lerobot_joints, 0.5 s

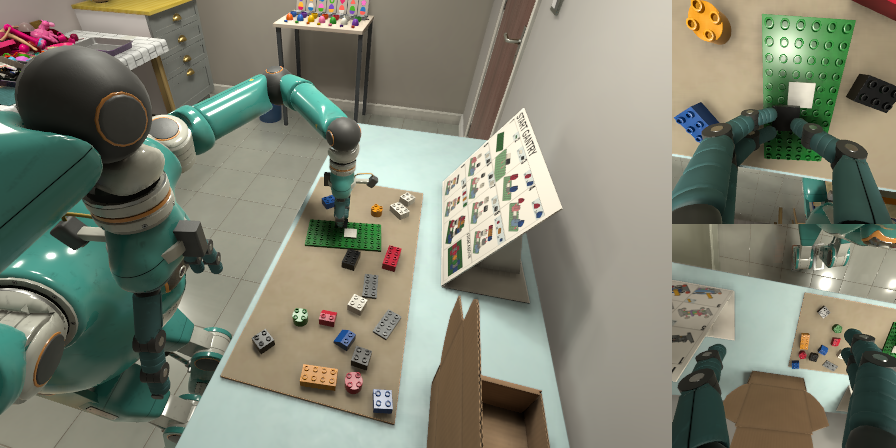R joints 12 131 65 112 -38 106 152, 311 -231 1117, 0 0 -100, 0 100 0, 126, tips 0 -75 146, 12 74 147, -12 74 147. L joints 107 80 -70 115 -83 89 -34, 477 241 853, 0 1 -100, -6 -100 -1, 15, tips 0 16 144, 12 -16 146, -12 -16 146. Torso joints 353. Base. Camera 475 -449 1454, -1 74 -67, 100 3 2
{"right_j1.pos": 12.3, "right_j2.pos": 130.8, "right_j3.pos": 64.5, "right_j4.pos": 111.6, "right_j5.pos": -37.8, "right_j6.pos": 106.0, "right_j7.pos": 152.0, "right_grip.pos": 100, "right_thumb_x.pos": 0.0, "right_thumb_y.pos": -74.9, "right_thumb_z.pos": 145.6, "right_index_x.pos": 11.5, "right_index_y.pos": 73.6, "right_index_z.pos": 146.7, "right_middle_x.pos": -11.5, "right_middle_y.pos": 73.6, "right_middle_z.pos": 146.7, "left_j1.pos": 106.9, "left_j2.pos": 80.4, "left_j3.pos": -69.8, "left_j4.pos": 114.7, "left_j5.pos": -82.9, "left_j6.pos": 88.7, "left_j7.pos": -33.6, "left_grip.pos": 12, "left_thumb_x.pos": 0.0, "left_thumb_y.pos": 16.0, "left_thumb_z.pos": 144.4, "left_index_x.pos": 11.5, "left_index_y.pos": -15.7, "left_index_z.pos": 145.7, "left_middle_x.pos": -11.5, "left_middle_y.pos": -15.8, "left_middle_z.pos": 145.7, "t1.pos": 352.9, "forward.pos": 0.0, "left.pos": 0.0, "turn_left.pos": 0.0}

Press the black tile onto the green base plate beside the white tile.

{"right_j1.pos": 12.3, "right_j2.pos": 130.8, "right_j3.pos": 64.5, "right_j4.pos": 111.6, "right_j5.pos": -37.8, "right_j6.pos": 106.0, "right_j7.pos": 152.0, "right_grip.pos": 100, "right_thumb_x.pos": 0.0, "right_thumb_y.pos": -74.9, "right_thumb_z.pos": 145.6, "right_index_x.pos": 11.5, "right_index_y.pos": 73.6, "right_index_z.pos": 146.8, "right_middle_x.pos": -11.5, "right_middle_y.pos": 73.6, "right_middle_z.pos": 146.8, "left_j1.pos": 106.4, "left_j2.pos": 78.7, "left_j3.pos": -69.9, "left_j4.pos": 116.6, "left_j5.pos": -83.6, "left_j6.pos": 88.0, "left_j7.pos": -30.2, "left_grip.pos": 0, "left_thumb_x.pos": 0.0, "left_thumb_y.pos": 13.6, "left_thumb_z.pos": 143.6, "left_index_x.pos": 11.5, "left_index_y.pos": -13.6, "left_index_z.pos": 145.1, "left_middle_x.pos": -11.5, "left_middle_y.pos": -13.6, "left_middle_z.pos": 145.1, "t1.pos": 353.0, "forward.pos": 0.0, "left.pos": 0.0, "turn_left.pos": 0.0}
